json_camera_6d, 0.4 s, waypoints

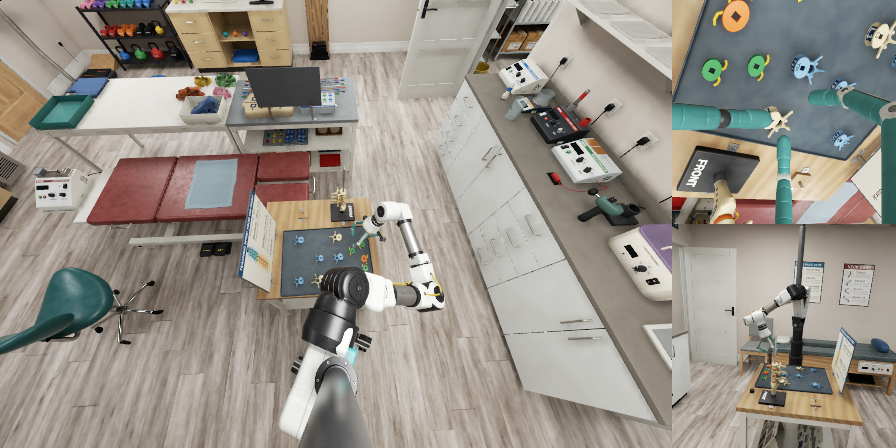R 104 82 1159, -37 46 80, -93 -12 -36, 43, tips 0 -18 168, 29 17 199, -27 16 200. Base. Head -69 61. Camera 2031, 0 -47 -88
{"arm": {"position": [0.104, 0.082, 1.159], "rotation": [0.068, 0.878, -0.474, -0.925, -0.123, -0.359], "gripper": 0.043, "thumb": [0.000, -0.018, 0.168], "index": [0.029, 0.017, 0.199], "middle": [-0.027, 0.016, 0.200]}, "base": [0.000, 0.000, 0.000], "head": [-1.208, 1.072]}

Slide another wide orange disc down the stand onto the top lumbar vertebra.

{"arm": {"position": [0.104, 0.082, 1.159], "rotation": [0.068, 0.878, -0.474, -0.925, -0.123, -0.359], "gripper": 0.050, "thumb": [0.000, -0.018, 0.168], "index": [0.032, 0.018, 0.199], "middle": [-0.033, 0.019, 0.200]}, "base": [0.000, 0.000, 0.000], "head": [-1.209, 1.072]}
